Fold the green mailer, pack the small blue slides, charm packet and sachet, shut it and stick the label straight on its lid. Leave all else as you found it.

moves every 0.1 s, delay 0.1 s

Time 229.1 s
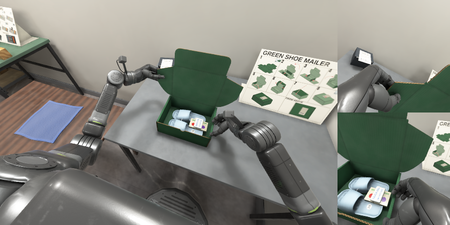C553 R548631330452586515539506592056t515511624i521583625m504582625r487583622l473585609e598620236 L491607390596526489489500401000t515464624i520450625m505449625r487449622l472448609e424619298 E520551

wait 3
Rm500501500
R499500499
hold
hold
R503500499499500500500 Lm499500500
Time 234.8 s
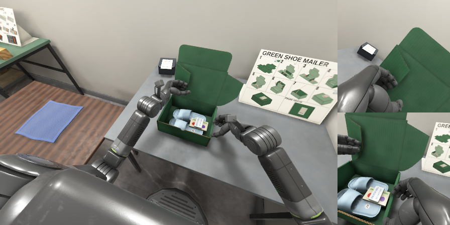C552 R550633331451585519538501592056t515511624i521582625m504582625r487583622l473585609e599621234 L519613374594526524525499403033t515478624i521430626m504430625r488428622l473426609e439632280 E520551

L503501507
L501500502m500497501
L496501490m500496501
L490501479m500496501
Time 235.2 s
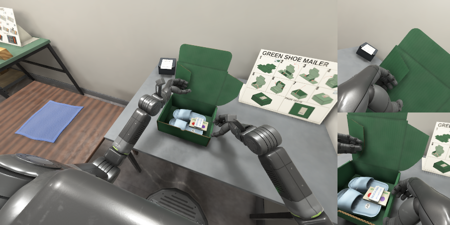C552 R550633331451585518538502593055t515512625i521582626m504582625r487583622l473585609e599621234 L520613375594526524525499403034t515478624i521429626m504430625r488428622l473426609e440631282 E520551

Ri495509499 L483501476
L478500480
L473498486m500501500
Rt498499499 L471496491
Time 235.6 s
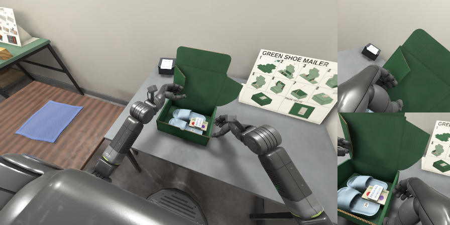C552 R550634331452586517538503592057t514512625i520586625m504582625r487583622l473585609e599621234 L513613367593526524525500403035t515478624i521429626m504427626r488428622l473426609e434633273 E520551

Rt502500499i502495500 L469493494
Rt503500500i503493501 L469494497m500501500
L470495504i499499500
Ri502497500 L472495509
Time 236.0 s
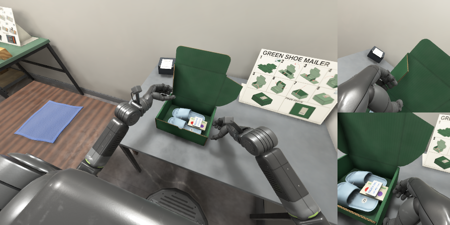C553 R550638329452586515539506592058t514511624i519586625m504582625r487583622l473585609e598621232 L501611363593526524525499403034t515478624i521429626m504428626r488428622l473426609e421630268 E520551

L483497508i500499500
Ri501499500 L494499504
hold
hold
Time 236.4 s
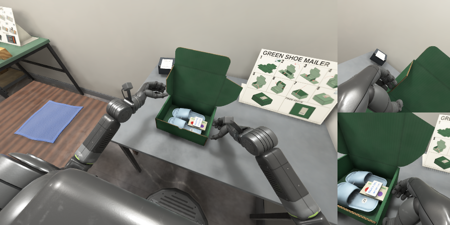C553 R550638329452586515539506592056t515511625i521583625m504582625r487583622l473585609e598621232 L493610365594526524525499403035t515478624i521428626m504428626r488428622l473426609e413626269 E520551

hold
hold
L500501500
hold
L501501500
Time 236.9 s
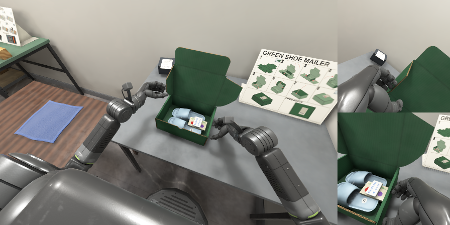C553 R550638329452586515539506592056t515511625i521582625m504582625r487583622l473585609e598621232 L493610365594526524525499403035t515478624i521428626m504428626r488428622l473426609e413626270 E520551

hold
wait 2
R501492500t500505500i500495500m500495500r500494500l500494500 L496500501503499505500t500506500i500495500m500494500r500495500l500494500
R503485499502502500500t500511500i500489500m500489500r500489500l500488500 L491499502505498509500t500511500i500489500m500489500r500489500l500490500
R509480498507506501500t500511500i500488500m500488500r500488500l500488500 L489499502506498509500l500493500
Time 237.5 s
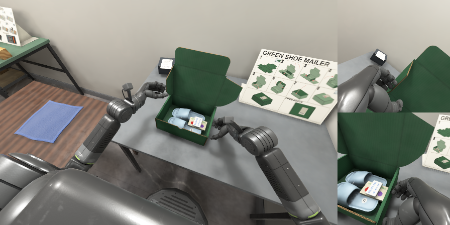C553 R550637329452586515539506592054t515512625i521581626m504581625r487582622l473584609e598621233 L493610366593528524525501403037t515479624i521427626m504427626r488427622l473424609e413626269 E520551

R515481496511511502500t500501500i500499500m500499500r500494500l500495500 L491499501505498508500l500495500
R518481496513513503500t500506499i500497500m500499500r500496500l500497500 L493499501505498508500e493496500
R518481496514514503500t500503500i500497500m500497500 L493499501505499508500e493496500
R518482496514514502500t500503500i500496500m500498500 L492500501505499507500e494497499
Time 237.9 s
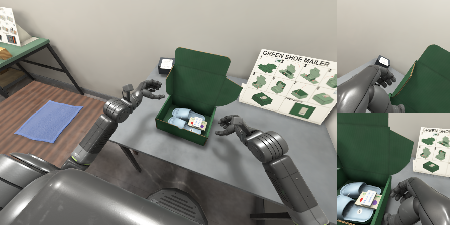C553 R554630329453583529548497587038t515520625i521573626m504573625r487571622l473573609e598622226 L489611366589536529527510404056t515488624i521417626m504418626r488417622l473416609e411625269 E520551

R518482496514514502500t500506499i500495499m500497500 L492500502505498507500e496499498
R518482497514514503500t500501500i500499500m500499500 L493500502505498507500e497499498
R517482497514514503500 L493500501504498508500
R517482497514514503500 L492500501504498508500
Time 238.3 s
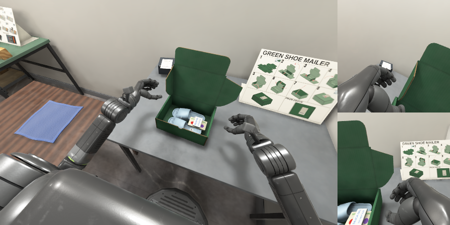C553 R563621328459572556567481572027t515526624i521568625m504570625r487569622l473572609e594626217 L485611367583544534528521406056t515489624i521417626m504417626r488417622l473415609e408624269 E520551

R517483498514513503500 L493500501504499508500
R516486505510507505500 L497503499501504509500
R515489512506499508500 L501506496496508510500
R516491518503494510500e527487509 L504509495493511512500
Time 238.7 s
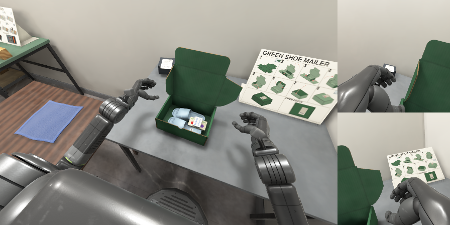C553 R569615328467559573578473557029t515525624i521569626m504570625r487569622l473572609e586630211 L482611368578550538526528408056t515489624i521417626m504417626r488417622l473415609e405622269 E520551

R515493520502492511500 L505511494492513512500
R515492520502491511500 L506511493492514513500
R514492519502490512500 L505511492491514513500
R515491519502490512500 L505510492491513512500
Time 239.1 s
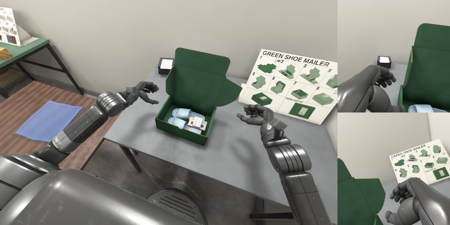C553 R574611335453550573576482562029t515525624i521569626m504570625r487569622l473572609e597624216 L483616364573565520506522403056t515489624i521417626m504417626r488417622l473415609e394610279 E520551

R515491519502491511500 L505510492492513512500
R514492519502491511500 L505510492492514512500
R513493519502491511500 L505510493492513512500
R513492519502491511500 L506511493492513512500
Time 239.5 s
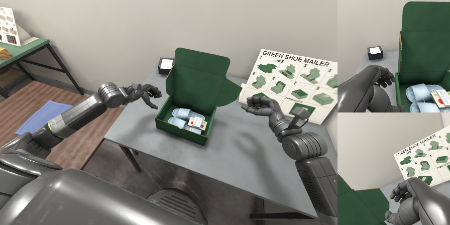C553 R580606344434537565568493573029t515525624i521569626m504570625r487569622l473572609e608615221 L485622360560580495482508402056t515489624i521417626m504417626r488417622l473415609e391600289 E520551

R511493519502492510500 L506512493492512512500
R498498519501495506500 L504517495495508508500
R484505519 L501521498
R477506516 L499522499
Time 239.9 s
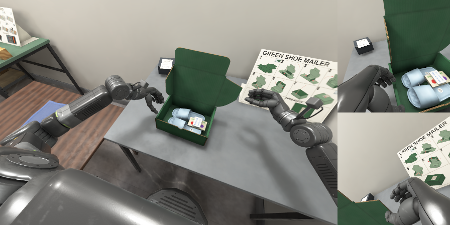C553 R583604351424527559561499579029t515525624i521569626m504570625r487569622l473572609e616606228 L486627357546586479468495406056t515489624i521417626m504417626r488417622l473415609e394598297 E520551

R480505513500500500500 L498517500
R484504511 L498515499
R487504510 L498518498
R492503507 L499519498
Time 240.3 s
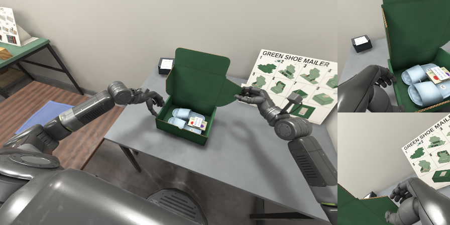C553 R574606358423526558560500580029t515525624i521569626m504570625r487569622l473572609e609612235 L486634357546586480466496406056t516489624i523418625m504417626r488417622l473415609e394600295 E520551

Lt497500501
Lt496500501i497498500
R501501502 Lt495500501
Li496498500
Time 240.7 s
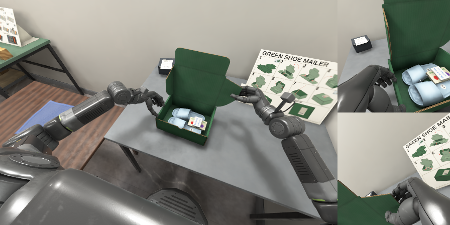C552 R572607360423526558560500580029t515525624i521569626m504570625r487569622l473572609e607613237 L486634358547586479466496406056t518489624i524419625m504417626r488417622l473415609e394600296 E520551

Lt494499500i496497500
R501500503 Lt493499500i495497500
R501501504 Lt493499500
R501501504 Lt493499500i494497501
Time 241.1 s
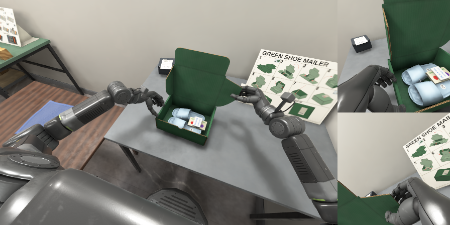C552 R572607360423526558560500580029t515525624i521569626m504570625r487569622l473572609e607613237 L486634358547586479466496406056t517489625i523419625m504417626r488417622l473415609e394600296 E520551

Lt493499500
Lt492499500
Li495496500
Rt500503500i500496500m500497500r500497500l500497500
Rt500505500i500494500m500495500r500494500l500495500 Li495495500
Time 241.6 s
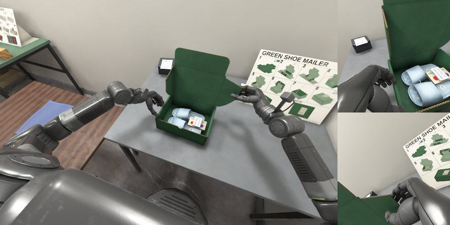C552 R572607361423526558560500580029t515525624i521569626m504570625r487569622l473572609e607613238 L486633358547586480466496406056t516489625i521419626m504417626r488417622l473415609e394600296 E520551

Rt500505500i500494500m500495500l500495500
Rt500505500i500494500m500495500r500494500l500495500 Lt493498499i496495499
Rt500504500i500494500m500495500r500494500l500495500
Rt500505500i500494500m500495500r500494500l500495500 Lt492498499
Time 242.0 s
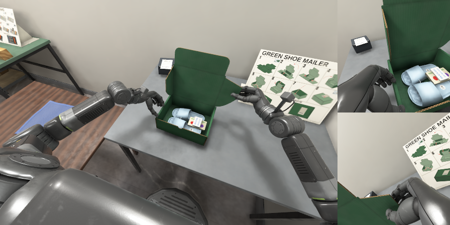C552 R572607361423526558560500580018t515530625i521562626m504564625r487563622l473566609e607613238 L486633358547586479466496406056t516489625i520418626m504417626r488417622l473415609e394600296 E520551

Rt500505500i500494500m500495500r500494500l500495500 Li496495500
Rt500505500i500494500m500495500r500494500l500495500 Lt492498500i497495501
Rt500505500i500494500m500495500r500494500l500495500 Li498496501
Rt500505500m500495500l500495500 Lt490498500
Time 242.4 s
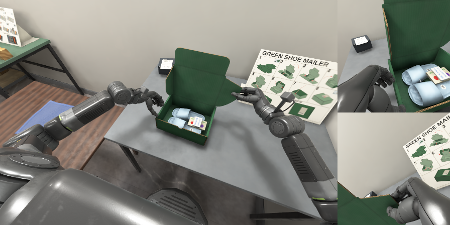C552 R572607361423526558560500580005t515536625i521555626m504558625r487555622l472560609e607613238 L486634358547586479466496406057t517490624i519417625m504417626r488417622l473415609e394600296 E520551

Rt500500499m500495500r500499499l500495500 Lt489498500
Rt500505498i500496498m500500499r501497499l500493500
Rt501509497i500494498m500500499l500494500 Lt488498499i499498500
Rt501512497r500498499
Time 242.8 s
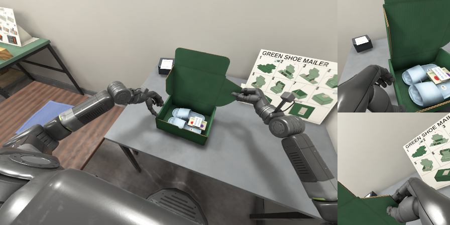C552 R572607360423526558560499580001t515536625i521551626m504553625r487553622l472553609e607613238 L486634358547586480467496406058t518489625i518416625m504417626r488417622l473415609e394600296 E520551

Rt501511497 Lt487497499i500498501
Ri499494498r500498499 Li500498501
Rt501509497 Lt486497499
Li501498500
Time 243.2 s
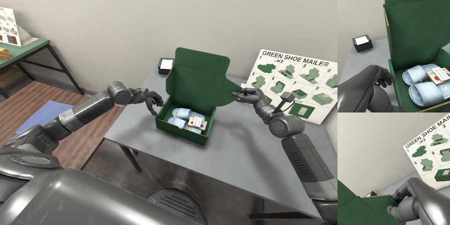C552 R572607360423526558560500580000t515538625i522552626m504553625r487553622l472549609e607613238 L486634358547586480467496406058t518490624i518417625m504417626r488417622l473415609e394600296 E520551

Lt485496499i501499500
Li502499500
Lt484496499
Lt483496498i502499500
Li502500501
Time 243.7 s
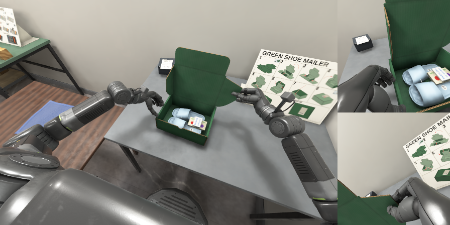C552 R572607360423526558560500580000t515537625i521551626m504553625r487553622l472549609e607613238 L486634358547586479468495406058t518489625i520416625m504417626r488417622l473415609e394600296 E520551

Lt482496498i502500501
Li501500501
Lt507501501
Lt513503502i499499501
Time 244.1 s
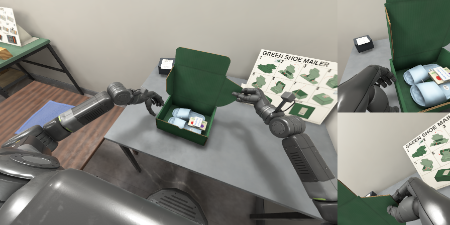C553 R573607360423526558560500580000t515537625i521551626m504553625r487553622l472549609e608612237 L485634359547586481468497405053t502486623i523418625m504417626r488417622l473415609e394600295 E520551

R499500501 Lt512503502
R496500496500503501500 L505515495496502502500i498499501
R493500491500507501500 L506515496497502502500t503501500
R491500488500510501500
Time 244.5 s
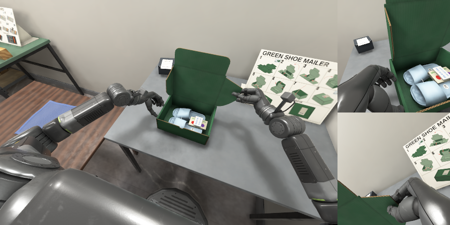C553 R572607359424526559561500579000t515538624i521551626m504553625r487553622l472549609e606614237 L485635359548586483467499405056t513489625i523418625m504417626r488417622l473415609e394600294 E520551

R490500488500511501500 L505515495t504499499i497497500
R488500489500511501500e462526490
R487500490500512500500e458524492 Lt505498500
R486500491500513500500 L505514495i497497501
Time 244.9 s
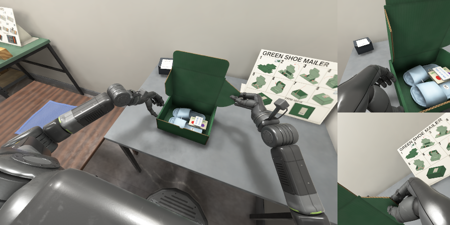C553 R569607354433526569572500570000t515538624i521551626m504554625r487554622l472549609e593625232 L486635359548586483467500406057t512490624i522419625m504417626r488417622l473415609e394600294 E520551

R485500492500514501500 Lt506497500i497496501
R484500494500514501500e448517497 Lt507497500
R484500495500515501500e453512498
R484500496500516500500e456508499 Lt508497501
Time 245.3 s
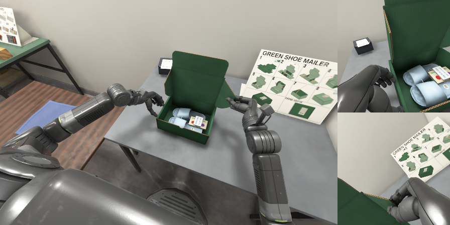C553 R564607351445526580582500557000t515538624i521551626m504554625r487553622l472549609e573633229 L486635359548586483466500406057t512490624i521419625m504417626r488417622l473415609e394600294 E520551

R484500497500515500500e457505501
R489499499501510500500e470502501 Lt509497501i497495502
R495499501 Lt510497500i497495501
hold
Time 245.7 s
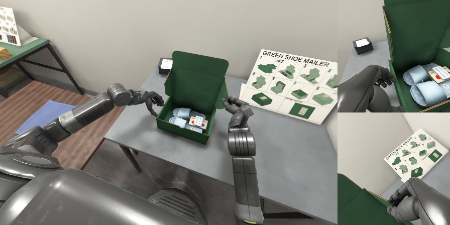C553 R559607349464526590593500537000t515538624i521553626m504554625r487552622l472549609e558635229 L486634359548586483466500406057t512490624i521419625m504417626r488417622l473415609e395600294 E520551

Lt510497500
R499500501t501507498i499494498 L506515496495500503500t510497500i497494500
R495503499499498501500t500502500i500498500r500499500e508500497 L504515496
R491505496499496501500t500499500i500501500m500501500r500501500l500501500e517500494 Lt510497501
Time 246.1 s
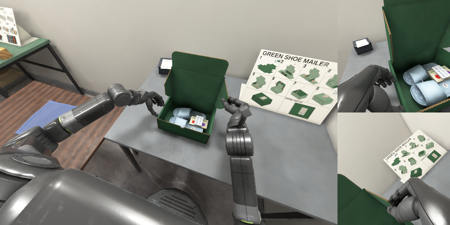C553 R559607349465526590593500536000t515538624i521552626m504554625r487552622l472549609e557635229 L486634359548586483466501406056t514489624i521418626m504417626r488417622l473415609e395600295 E520551

R488505497500494500500t500499500m500501500r500502500l500502500e524499495
R485504499500493500500t500499499i500501500m500502500r500503500l500503500e526497498
R483503502500492500500t500500499i500504501m500503500r500503500l500503500e527495502
R483504504500492500500t500498499i500507500m500506500r500507500l500507500e527494505 Lt508498500
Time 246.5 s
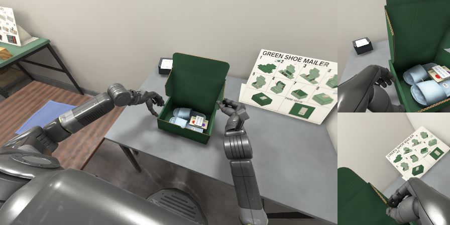C553 R554609347459526588591500542008t515532625i521557627m504555625r487554622l472551609e566635228 L486635359548586483466500406056t516489625i521417625m504417626r488417622l473415609e395600295 E520551

R483504506500492500500t500493499i499511497m500511500r500509499l499516500e524494509
R483505508499493500500t500487498i499515494m500514500r500512500l500517500e519494511 Lt506498499
R484505511499495501500t500489499i499516493m500510500r500511500e509496512 Li498498501
R485504512500497500500t500496500i500514495r500509501l501509500e506495514 Lt497501500
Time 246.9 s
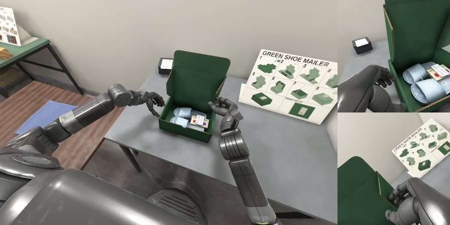C552 R546610349451526583586500551028t515525624i521570626m504566625r487563621l471565609e574632231 L487635359548586483466500406056t522487625i521415625m504417626r488417622l473415609e395601295 E520551

R486504514500497500500t500501501i500506499r500505500e507495516 Lt494502500
R488504516t500503501i500494503e504495516 Lt493502500i498498500
R491504518499498500500t500502500i500489503e496497516 Li498499500
R492504520i500489503e492498516 Lt498501500
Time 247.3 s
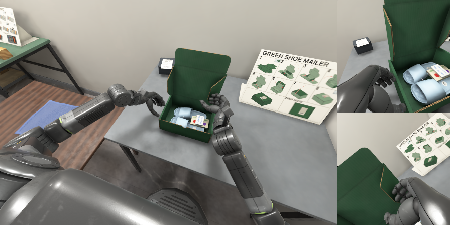C553 R540612354448526582584500554040t515521625i521581623m504571625r487572622l472574609e576631237 L487635359548586483467500406056t517488624i521416626m504417626r488417622l473415609e395601294 E520551

R494503520i501492501e492498515 Lt499501500
R496501520i501495501e493496516 Li498500500
R500501520e496495515
R504501521e498495515
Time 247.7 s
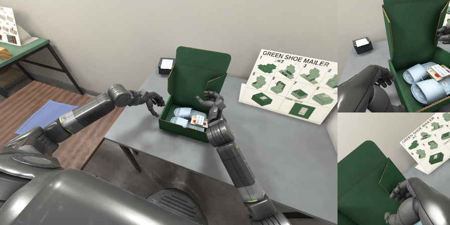C553 R537613360447526581584500555033t515522624i521569625m504571625r487572621l472574609e573629243 L487635358548586483467500406057t515489624i521416626m504417626r488417622l473415609e395601294 E520551

R506501519i500501500e500495514
R507500516i500503500e501495511 Li498501500
R507500513m500502501e502496508
R506500510i500504500e501497506
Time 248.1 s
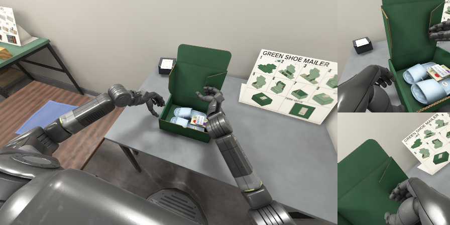C553 R538613367447526581584500555031t515522624i521567626m504570625r487572621l472574609e573627249 L487635358548586483467500406057t515489624i521416625m504417626r488417622l473415609e395601294 E520551

Rm500503501e500499503 Li498502501
R502500501
R497500489m500504501
R493501477 Li497502501
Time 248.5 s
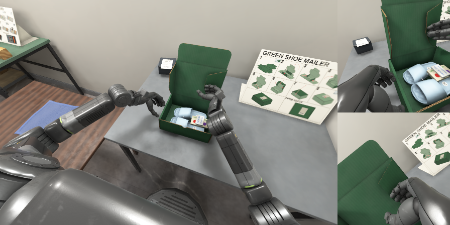C553 R539613370447526581584500555033t515522624i521572626m504570625r487572621l472574609e573627250 L487635358548586483467500406057t515489624i521416625m504417626r488417622l473415609e395601294 E520551

R496501470m500501500e502509476
R503499470m500499500 Li497502500
R510498471
R515497472500500501500m500499500 Li498503500
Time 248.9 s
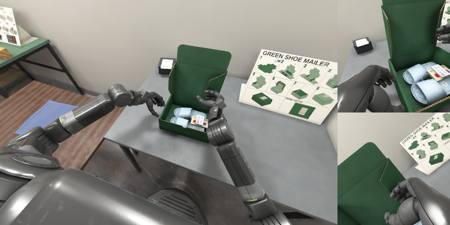C553 R538612359447526581584500554035t515522624i521571626m504573626r487572621l472574609e574630241 L487635358548586483467500406057t515489624i521416626m504417626r488417622l473415609e395601294 E520551

R520495476
R523494479 Li498504500
R526495484
R527497489
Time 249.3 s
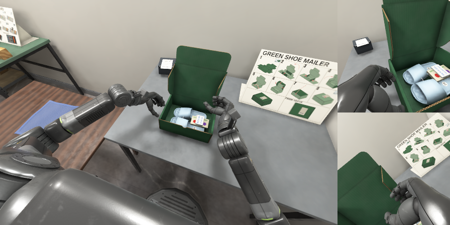C553 R545610348447526581584501554034t515522624i521572626m504572626r487572621l472574609e580631231 L487635358548586483467500406057t515489624i521416625m504417626r488417622l473415609e395601294 E520551

R519498495
Li498504501
hold
hold
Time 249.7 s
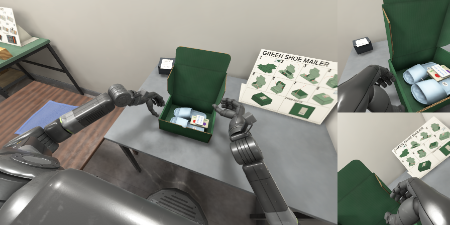C553 R552609345447526581584501554034t515522624i521572626m504572626r487572621l472574609e586629227 L487635359548586483467500406057t515489624i521417625m504417626r488417622l473415609e394601294 E520551

R505501506500501500500 L502506497497501502500i498505501
R509501511500502500500 L502500498498500502500
R511501513500502500500 L502494499
R509500511500502500500 L504490499499498502500
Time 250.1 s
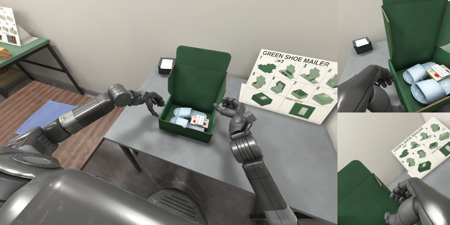C553 R553609347448526582585500553034t515522624i521571625m504572626r487572621l472574609e586629228 L487635358548586483467500406057t515489624i520417626m504417626r488417622l473415609e394601294 E520551

R506499506 L508490496498495503500i501500499
Ri499501500 L512494493496492505500i502497499
R502500499 L509497494497494504500i502496499
L505498498
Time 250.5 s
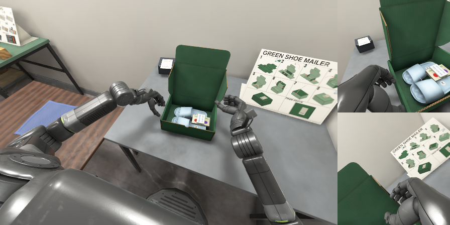C553 R555609349450526583585500552034t515522624i521571625m504572626r487572621l472574609e585629230 L489632356545588483473495404055t515489624i520420626m504417626r488417622l473415609e397602295 E520551

Ri500501500 L501505499
R500500500 L499510500
L499514500
L499514500
